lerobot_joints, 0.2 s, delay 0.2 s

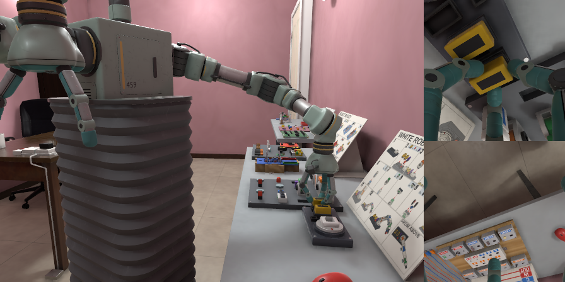R joints 101 80 -85 130 -123 126 126, 329 -380 349, 0 0 -100, 49 87 0, 142, tips 0 -82 147, 71 41 147, -71 41 147. L joints 70 39 -94 73 105 -84 85, 549 293 63, -2 0 -100, -90 -43 2, 28, tips 0 25 147, 19 -11 146, -17 -10 146. Torso joints 423. Base. Camera 763 -602 413, -56 81 -18, 82 57 -2
{"right_j1.pos": 101.0, "right_j2.pos": 80.2, "right_j3.pos": -84.9, "right_j4.pos": 129.6, "right_j5.pos": -122.6, "right_j6.pos": 125.9, "right_j7.pos": 125.6, "right_grip.pos": 100, "right_thumb_x.pos": 0.0, "right_thumb_y.pos": -81.8, "right_thumb_z.pos": 146.7, "right_index_x.pos": 70.7, "right_index_y.pos": 40.8, "right_index_z.pos": 146.7, "right_middle_x.pos": -70.7, "right_middle_y.pos": 40.8, "right_middle_z.pos": 146.7, "left_j1.pos": 70.1, "left_j2.pos": 38.8, "left_j3.pos": -94.0, "left_j4.pos": 72.6, "left_j5.pos": 104.6, "left_j6.pos": -83.9, "left_j7.pos": 85.2, "left_grip.pos": 20, "left_thumb_x.pos": 0.0, "left_thumb_y.pos": 24.7, "left_thumb_z.pos": 146.7, "left_index_x.pos": 19.1, "left_index_y.pos": -10.6, "left_index_z.pos": 145.9, "left_middle_x.pos": -16.8, "left_middle_y.pos": -9.5, "left_middle_z.pos": 146.4, "t1.pos": 423.0, "forward.pos": 0.0, "left.pos": 0.0, "turn_left.pos": 0.0}

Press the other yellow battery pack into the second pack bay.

{"right_j1.pos": 101.0, "right_j2.pos": 80.1, "right_j3.pos": -84.9, "right_j4.pos": 129.5, "right_j5.pos": -122.7, "right_j6.pos": 125.9, "right_j7.pos": 125.5, "right_grip.pos": 100, "right_thumb_x.pos": 0.0, "right_thumb_y.pos": -81.8, "right_thumb_z.pos": 146.7, "right_index_x.pos": 70.7, "right_index_y.pos": 40.8, "right_index_z.pos": 146.8, "right_middle_x.pos": -70.7, "right_middle_y.pos": 40.8, "right_middle_z.pos": 146.8, "left_j1.pos": 69.6, "left_j2.pos": 38.5, "left_j3.pos": -93.9, "left_j4.pos": 71.9, "left_j5.pos": 104.2, "left_j6.pos": -83.4, "left_j7.pos": 84.8, "left_grip.pos": 9, "left_thumb_x.pos": 0.0, "left_thumb_y.pos": 23.2, "left_thumb_z.pos": 146.8, "left_index_x.pos": 14.9, "left_index_y.pos": -9.9, "left_index_z.pos": 145.8, "left_middle_x.pos": -12.7, "left_middle_y.pos": -8.1, "left_middle_z.pos": 145.2, "t1.pos": 423.0, "forward.pos": -0.1, "left.pos": 0.0, "turn_left.pos": 0.0}
